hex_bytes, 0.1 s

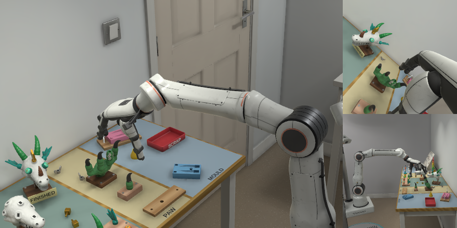R -195 830 1380, -5 98 21, -78 -17 60, 136, tips 22 -14 175, 34 148 177, 9 148 178, -14 57 94, -30 55 84. Camera 1810, -2 47 88, 100 4 0

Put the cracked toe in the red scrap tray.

7F78258077F48207EA2838018537F87FF7B58038007CA7FF800800800800800800
